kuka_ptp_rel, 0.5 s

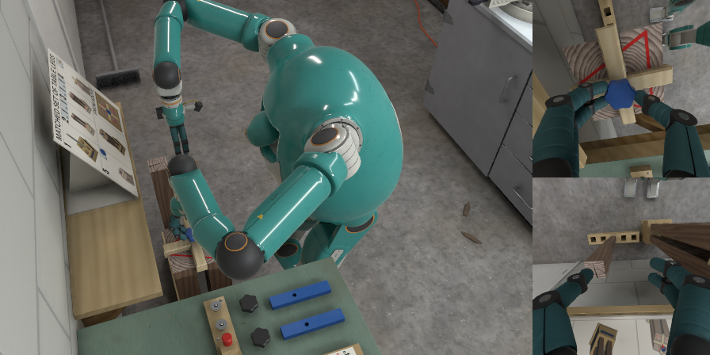R joints 98 66 -77 126 94 -83 -13, 375 -155 935, 0 -2 -100, -7 100 -2, 75, tips 0 -47 145, 12 46 147, -12 45 147. L joints 84 61 -71 124 -97 85 -110, 382 148 880, 0 -1 -100, -98 19 -1, 33, tips 0 25 145, 12 -25 146, -12 -25 146. Torso joints 456. Base. Camera 389 1019 1966, -16 -67 -72, -97 24 -1

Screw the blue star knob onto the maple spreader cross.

R: PTP_REL {A1 -0.36, A2 -0.18, A3 -0.24, A4 -0.23, A5 -0.19, A6 0.21, A7 -0.17}
R: GRIP(75.3)
L: PTP_REL {A1 1.31, A2 0.00, A3 -2.20, A4 -0.50, A5 0.33, A6 -1.49, A7 -49.18}
L: GRIP(18.3)
SET_torso({t1 1.4})
